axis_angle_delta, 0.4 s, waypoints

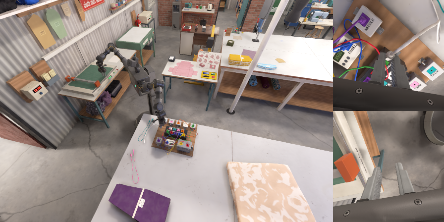R 437 -501 1081, 1 1 -100, -71 71 0, 27. L 121 771 1082, 6 -2 -100, -30 -95 0, 12. Base. Camera 502 1616 2391, -31 -58 -75, -88 48 -1

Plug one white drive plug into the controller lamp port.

right position: 0.0 0.0 0.0; rotation: -0.81 -0.58 0.03 0.1
left position: -7.8 -0.3 -0.5; rotation: -0.02 -0.46 0.89 33.2; gripper: 0.0
base: 0.0 0.0 0.0
